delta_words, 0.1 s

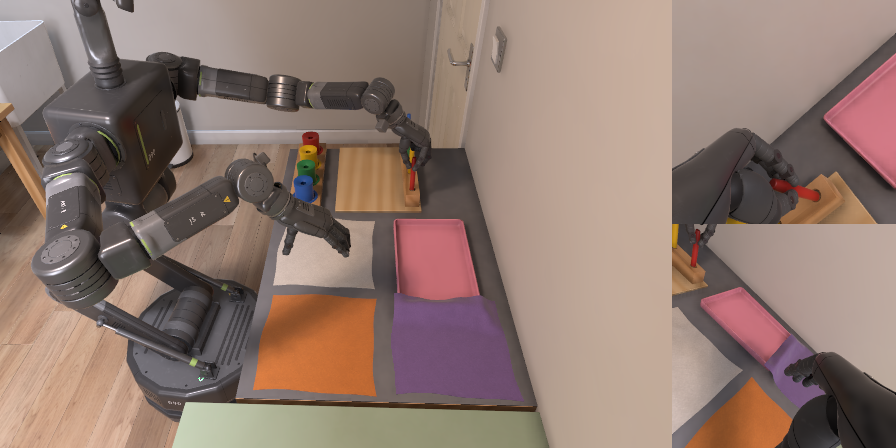R -68 679 688, 0 100 0, 99 0 12, 96, tips 15 -12 123, 21 106 124, 4 106 125, -13 107 122, -28 104 102. L 187 755 1077, 0 100 1, -99 0 15, 3, tips 15 -36 124, 24 -51 125, 6 -58 125, -10 -40 62, -21 -40 56. Base. Camera 891, -2 67 74, 100 4 0

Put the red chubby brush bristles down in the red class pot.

R right 0 tipaway 0t500500500i500500500m500500500r500500500l500500500 L right 0 close 3t501489497i498505498m500508496r500500497l500500499 B500500500
